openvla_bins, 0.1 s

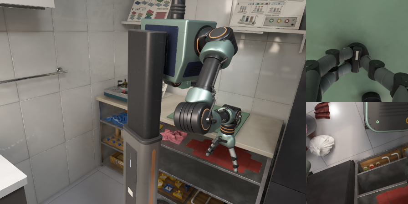R 318 270 993, -4 94 35, -58 -31 76, 126, tips 0 -75 146, 12 74 147, -12 74 147. L 363 84 1628, -5 94 35, 32 34 -88, 10, tips 0 13 146, 12 -14 147, -12 -15 147. Base. Camera 1446, 5 -94 -34

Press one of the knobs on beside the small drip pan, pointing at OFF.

128 128 128 128 128 128 255 128 128 128 128 128 128 128 128 128 128 128 128 128 128 128 0 128 131 128 128 125 128 128 127 128 128 128 128
